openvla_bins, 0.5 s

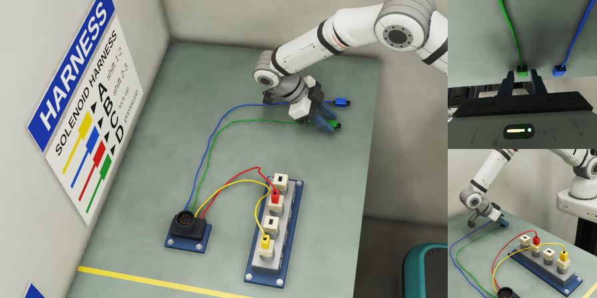R 269 -70 1500, 71 54 45, 25 -80 55, 34. Camera 1210, -12 -59 -80

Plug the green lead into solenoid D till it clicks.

128 130 130 128 128 128 0
